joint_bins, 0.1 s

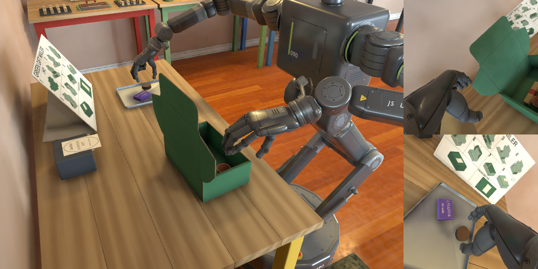R joints 62 86 -79 82 87 -33 5, 451 -582 837, -1 0 -100, 99 -11 -1, 62, tips 15 8 124, 24 85 126, 6 85 125, -10 40 66, -22 39 60. L joints 85 82 -83 133 46 -41 51, 451 246 1010, 37 -14 -92, -86 31 -40, 73, tips 15 -3 124, 21 -91 126, 4 -91 125, -13 -91 122, -27 -92 108. Torso joints 279. Base. Camera 783 714 1463, -35 -73 -59, -90 43 -1

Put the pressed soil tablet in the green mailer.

124 126 127 124 138 133 113 164 128 128 128 128 128 128 128 128 128 128 128 128 128 128 128 128 128 128 128 128 128 128 193 128 128 128 128 128 128 128 128 128 128 128 128 128 128 128 128 128 128 128
